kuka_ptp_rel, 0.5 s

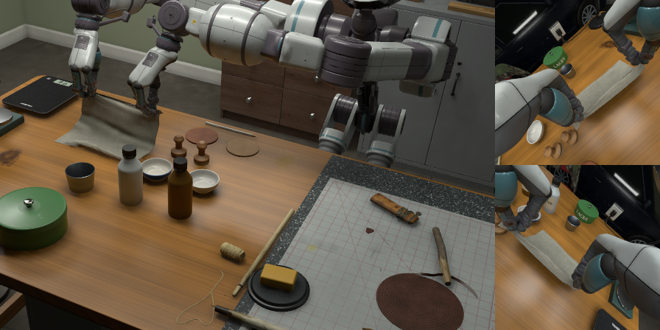R joints 33 97 12 95 100 -70 -5, 648 -632 1036, -11 -2 -99, 97 20 -11, 0, tips 16 45 154, 26 58 153, 6 64 154. L joints 139 -17 -87 72 74 -86 77, 649 -443 1036, -11 2 -99, -97 22 11, 0, tips 20 -47 154, 29 -63 155, 6 -62 154. Torso joints 317. Camera 1947 360 1840, -78 -31 -54, -40 91 6

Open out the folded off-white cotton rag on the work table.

R: PTP_REL {A1 -1.97, A2 -19.10, A3 16.81, A4 7.59, A5 -15.84, A6 -21.65, A7 1.06}
L: PTP_REL {A1 -2.28, A2 -0.11, A3 -0.42, A4 7.49, A5 1.63, A6 -2.34, A7 7.09}
